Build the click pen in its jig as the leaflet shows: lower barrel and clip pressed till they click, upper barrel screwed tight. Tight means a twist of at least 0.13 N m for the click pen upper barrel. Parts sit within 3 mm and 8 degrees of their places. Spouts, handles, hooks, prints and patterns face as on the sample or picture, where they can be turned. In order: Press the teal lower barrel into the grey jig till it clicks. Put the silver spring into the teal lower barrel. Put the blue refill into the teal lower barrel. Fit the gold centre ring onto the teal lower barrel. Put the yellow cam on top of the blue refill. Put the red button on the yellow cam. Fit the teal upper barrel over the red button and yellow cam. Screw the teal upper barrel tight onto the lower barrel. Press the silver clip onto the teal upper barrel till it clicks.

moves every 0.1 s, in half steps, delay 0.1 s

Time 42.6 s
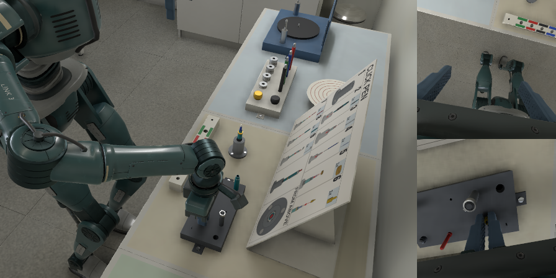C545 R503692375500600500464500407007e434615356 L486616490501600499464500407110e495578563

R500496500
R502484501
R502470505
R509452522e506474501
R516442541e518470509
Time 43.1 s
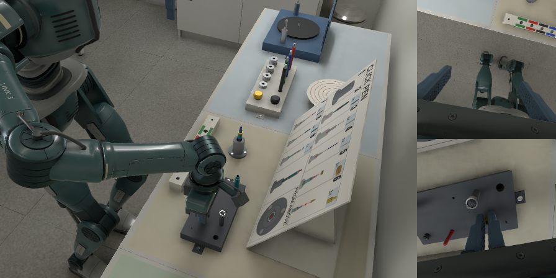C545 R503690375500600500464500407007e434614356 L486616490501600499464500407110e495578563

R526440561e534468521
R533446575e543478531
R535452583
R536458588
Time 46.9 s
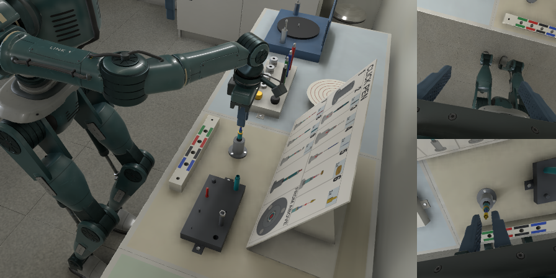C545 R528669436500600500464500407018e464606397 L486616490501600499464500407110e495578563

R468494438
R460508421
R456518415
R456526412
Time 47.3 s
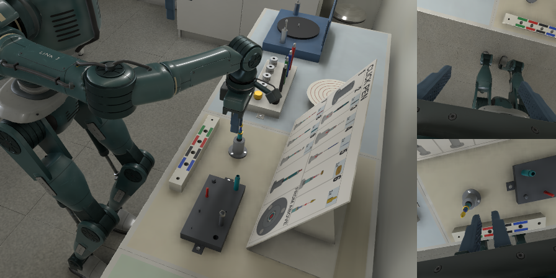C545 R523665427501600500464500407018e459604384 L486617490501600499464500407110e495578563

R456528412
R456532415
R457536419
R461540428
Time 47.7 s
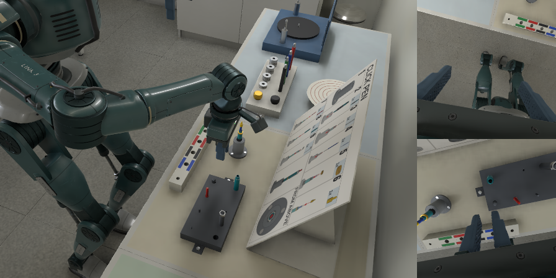C545 R513671406500600500464500407018e449606368 L486616490501600499464500407110e495578563

R469540439
R482538463
R493530483
R497518496
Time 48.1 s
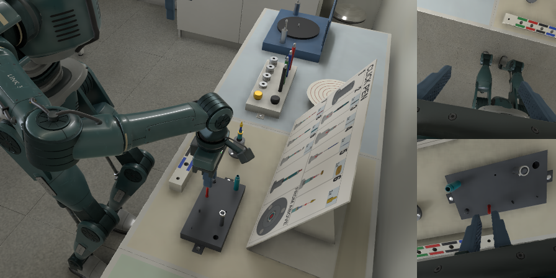C545 R506679394500600500464500407018e441610360 L486616490501600499464500407110e495578563

hold
hold
hold
R502506501
R502516501
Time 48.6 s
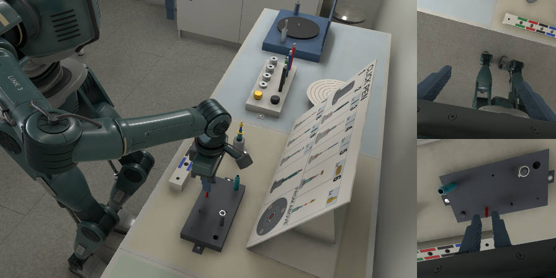C545 R506682393500600500464500407018e440611360 L486616490501600499464500407110e495578563

R500526500
R500528500
R500524500
R500516500
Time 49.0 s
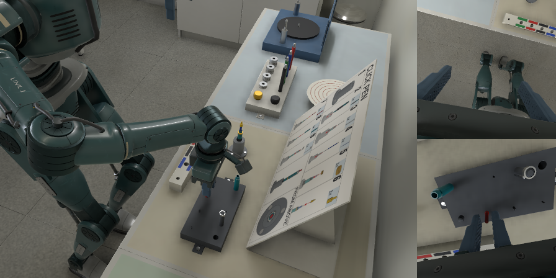C545 R506686393500600500464500407018e441613361 L486616490501600499464500407110e495578563

R500508500
hold
hold
R500500500500500500482
hold
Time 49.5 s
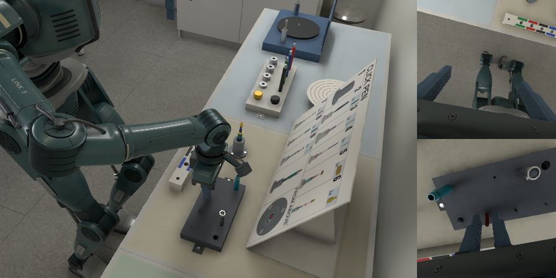C545 R506688393500600500464500407018e441614362 L486616490501600499464500407110e495578563

hold
hold
R500498500
R499484502
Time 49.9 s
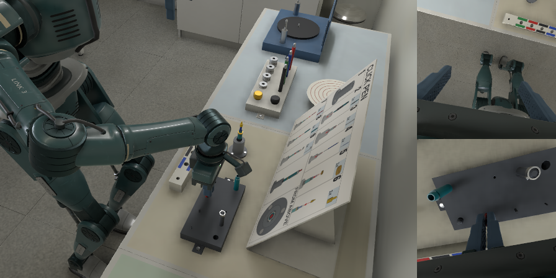C545 R506688393500600500464500407004e441614362 L486616490501600499464500407110e495578563

R503466508
R515450529e517472510
R529442551
R536440568
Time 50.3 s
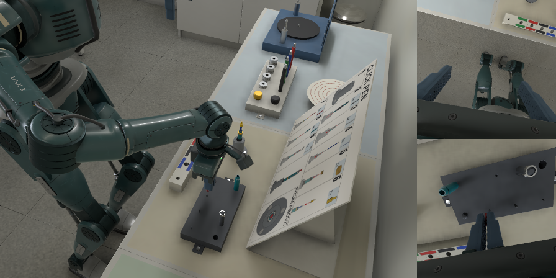C545 R507682396500600500464500407004e442611362 L486616489501600499464500407110e495578563

R542442580
R544444585
R544448588
R546452589
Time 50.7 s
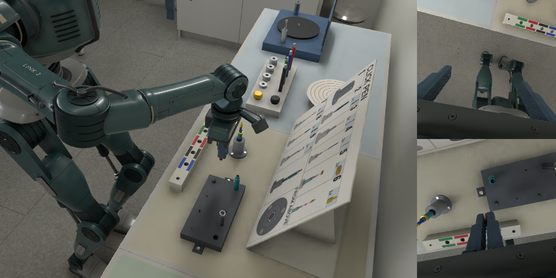C545 R516670411500600500464500407004e452606373 L486616490501600499464500407110e495578563

R548458590
R543468582
R539480572
R526498548
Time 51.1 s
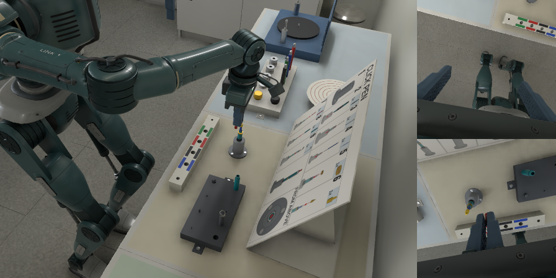C545 R525661430500600500464500407004e462602390 L486616490501600499464500407110e495578563

R513514524
R505516507
hold
hold
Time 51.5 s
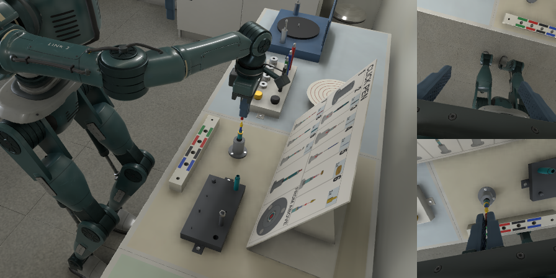C545 R529662436500600500464500407004e465603398 L486616490501600499464500407110e495578563

hold
R498506499
R500510500
R500512500
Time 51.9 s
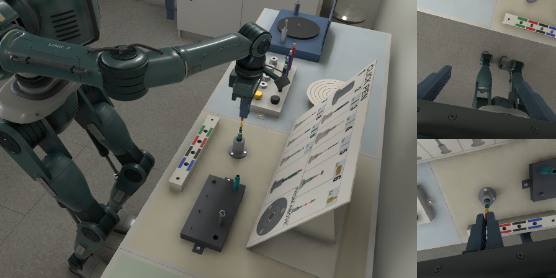C545 R529663436500600500464500407004e465603398 L486616490501600499464500407110e495578563

R500508500
R500508500
R500506500
R500504500
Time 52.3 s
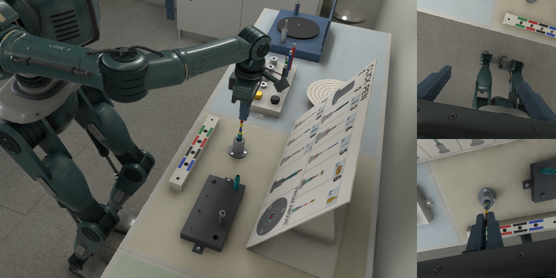C545 R529665436500600500464500407004e465604398 L486616490501600499464500407110e495578563

hold
hold
R500504500
R500506500
R500506500
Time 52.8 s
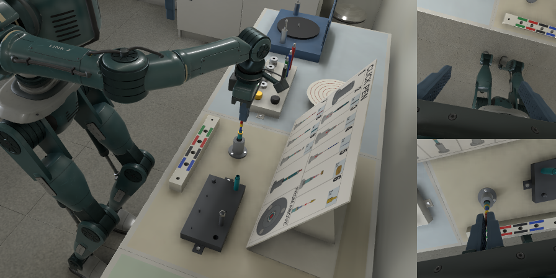C545 R529666436500600500464500407004e465605398 L486616490501600499464500407110e495578563

R500504500500500500520
R500504500
hold
hold
